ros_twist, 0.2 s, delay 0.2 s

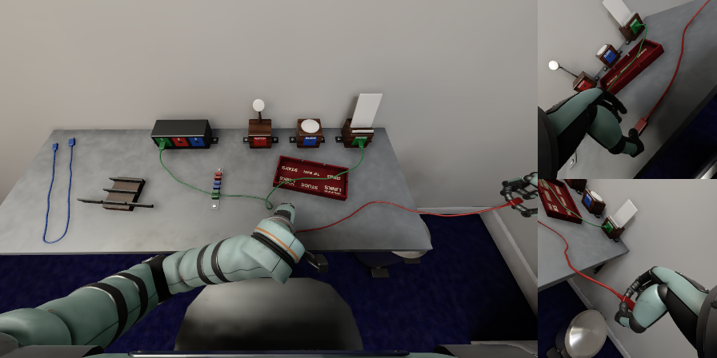R 330 -511 110, 0 4 -100, 98 21 0, 2, tips 14 27 90, 16 45 90, 6 38 53. L 300 -43 28, -5 -6 -100, -99 13 4, 19, tips 13 -17 90, 14 -62 91, 5 -36 63. Base. Head 0 50. Camera 152 -2 514, 51 0 -86, 0 -100 0

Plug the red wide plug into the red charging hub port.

right_twist: {linear: {x: 0.000, y: 0.000, z: 0.000}, angular: {x: 0.00, y: 0.00, z: 0.00}}
right_gripper: {position: 0.000}
right_thumb: {thumb_x: 0.000, thumb_y: 0.000, thumb_z: 0.000}
right_index: {index_x: 0.000, index_y: 0.000, index_z: 0.000}
right_middle: {middle_x: 0.000, middle_y: 0.000, middle_z: 0.000}
left_twist: {linear: {x: -0.001, y: -0.018, z: -0.022}, angular: {x: 0.00, y: -0.01, z: 0.53}}
left_gripper: {position: 0.019}
left_thumb: {thumb_x: 0.000, thumb_y: 0.000, thumb_z: 0.000}
left_index: {index_x: 0.000, index_y: 0.000, index_z: 0.000}
left_middle: {middle_x: 0.000, middle_y: 0.000, middle_z: 0.000}
cmd_vel: {linear: {x: 0.000, y: 0.000}, angular: {z: 0.00}}
head: {pan: 0.00, tilt: 0.00}
